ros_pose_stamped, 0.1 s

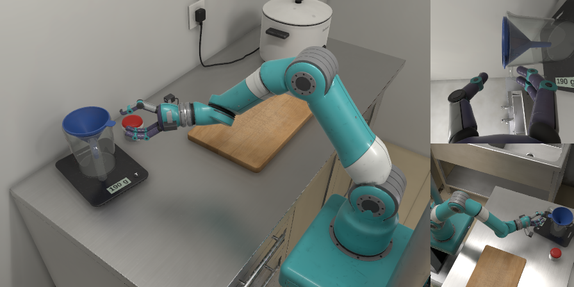R 615 193 1091, 73 68 -6, -2 -7 -100, 45, tips 0 -30 122, 10 29 123, -10 29 123. Camera -21 695 1694, 45 -61 -65, -80 -60 0
pose: {position: {x: 0.6149, y: 0.1928, z: 1.0908}, orientation: {x: -0.673, y: 0.279, z: -0.286, w: 0.622}}
gripper: {position: 0.0449}
thumb: {thumb_x: 0.0000, thumb_y: -0.0302, thumb_z: 0.1221}
index: {index_x: 0.0097, index_y: 0.0289, index_z: 0.1227}
middle: {middle_x: -0.0097, middle_y: 0.0292, middle_z: 0.1228}

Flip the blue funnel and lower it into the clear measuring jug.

pose: {position: {x: 0.5870, y: 0.1746, z: 1.1055}, orientation: {x: -0.674, y: 0.278, z: -0.285, w: 0.623}}
gripper: {position: 0.0593}
thumb: {thumb_x: 0.0000, thumb_y: -0.0379, thumb_z: 0.1221}
index: {index_x: 0.0097, index_y: 0.0367, index_z: 0.1227}
middle: {middle_x: -0.0097, middle_y: 0.0368, middle_z: 0.1227}
